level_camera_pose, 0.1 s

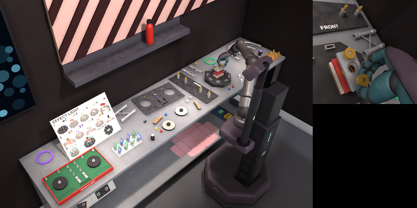R 548 1447 2106, 1 100 -1, -96 1 28, 17, tips 14 30 124, 24 63 124, 6 62 124, -9 40 60, -21 39 54. Base. Camera 1588, -1 67 75, 100 1 0
R637862776501600499404501528017t500500500i500500500m500500500r500500500l500500500 B500500500

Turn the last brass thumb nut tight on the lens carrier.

R637862776501600500439500579003t503520493i499492497m500492497r500501497l500501498
